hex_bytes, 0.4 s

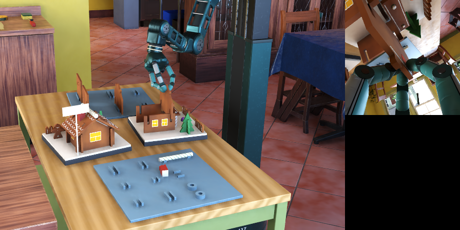R -16 609 1851, 32 70 -64, 64 -66 -39, 4, tips 0 -8 151, 13 8 153, -6 4 152. Base. Camera 783, 1 36 93, 100 -2 0

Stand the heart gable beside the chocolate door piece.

83F76E8A0800800800FFF8007F180880E8078077F280780D800800800
